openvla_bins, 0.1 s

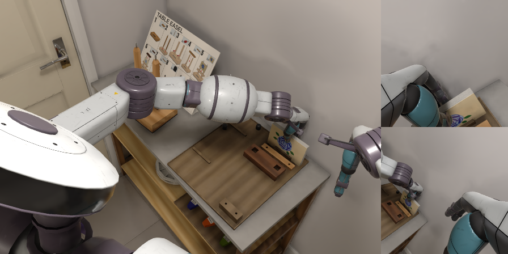R 382 98 845, 0 65 76, 52 -65 56, 119, tips 21 -14 152, 30 130 154, 6 130 155. L 375 34 1301, 0 65 76, -75 50 -42, 11, tips 21 -42 153, 29 -73 155, 6 -73 154. Base. Camera 1129, 0 -65 -76

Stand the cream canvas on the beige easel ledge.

128 128 128 128 128 128 255 128 128 128 128 128 128 128 128 128 128 124 123 128 128 128 0 128 128 128 128 128 128 128 128 128 128 128 128
